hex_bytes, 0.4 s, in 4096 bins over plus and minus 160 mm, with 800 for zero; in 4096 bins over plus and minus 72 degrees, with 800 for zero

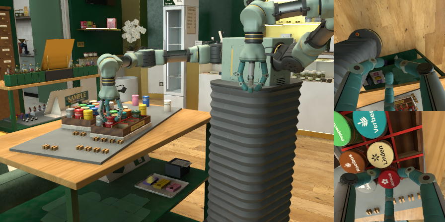R -256 364 1397, -1 100 0, 37 0 -93, 38, tips 0 -28 146, 24 13 146, -23 13 146. L 287 178 1087, 0 100 0, -31 0 -95, 26, tips 0 21 147, 18 -10 147, -18 -11 147. Base. Camera 470, 0 23 97, 100 0 0

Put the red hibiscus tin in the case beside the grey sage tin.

8077FB746800800800A9780077D81387284B81678484C814800800800800800800D1C800800800800800800800800800800800800
